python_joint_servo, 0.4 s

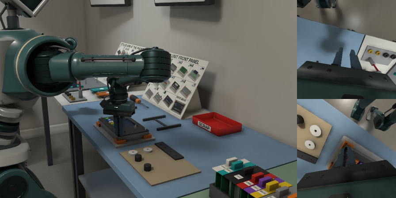R joints 95 51 -114 131 -101 73 -132, 321 -178 52, 0 0 -100, -55 84 0, 8. L joints 83 74 -82 112 89 -92 27, 401 353 130, -1 0 -100, 19 98 0, 23. Torso joints 386. Base. Camera -311 -1129 507, 61 75 -27, 78 -63 0
right.servo_j([1.657, 0.883, -1.986, 2.290, -1.760, 1.278, -2.296])
right.gripper.move(0.008)
left.servo_j([1.443, 1.294, -1.432, 1.956, 1.549, -1.602, 0.467])
left.gripper.move(0.023)
torso.move(0.386)
base.move(0.000, 0.000, 0.000)

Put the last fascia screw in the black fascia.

right.servo_j([1.655, 0.868, -1.980, 2.271, -1.753, 1.277, -2.301])
right.gripper.move(0.000)
left.servo_j([1.442, 1.293, -1.433, 1.954, 1.549, -1.601, 0.465])
